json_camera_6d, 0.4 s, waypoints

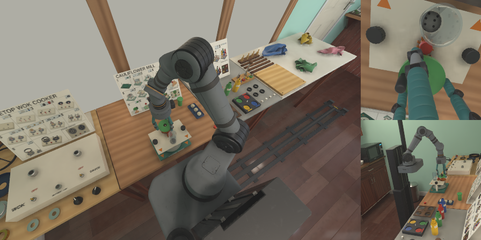R -89 31 813, 3 52 85, -7 85 -52, 77. Base. Head -31 55. Camera 837, 0 -57 -82
{"arm": {"position": [-0.089, 0.031, 0.813], "rotation": [0.997, 0.046, -0.068, -0.075, 0.851, -0.519], "gripper": 0.077}, "base": [0.000, 0.000, 0.000], "head": [-0.543, 0.966]}

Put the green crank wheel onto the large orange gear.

{"arm": {"position": [-0.088, 0.029, 0.817], "rotation": [0.997, 0.047, -0.068, -0.076, 0.850, -0.521], "gripper": 0.065}, "base": [0.000, 0.000, 0.000], "head": [-0.542, 0.966]}
